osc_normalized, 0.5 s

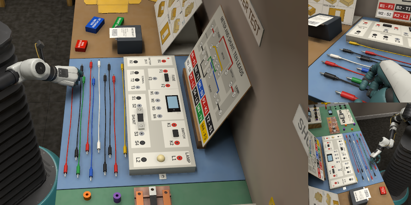R 255 -275 32, 40 38 -84, 72 -69 3, 7, tips 17 31 106, 18 63 108, 7 43 74, -10 40 66, -21 39 60. Base. Camera -528 -1319 1131, 57 44 -69, 64 -77 3

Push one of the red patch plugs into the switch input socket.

[-0.013, -0.005, -0.021, -0.014, 0.010, -0.020, 0.84, 0.000, 0.000, 0.000, 0.000, 0.000, 0.000, 0.000, 0.000, 0.000, 0.000, 0.000, 0.000, 0.000, 0.000, 0.000, 0.000, 0.000, 0.000]
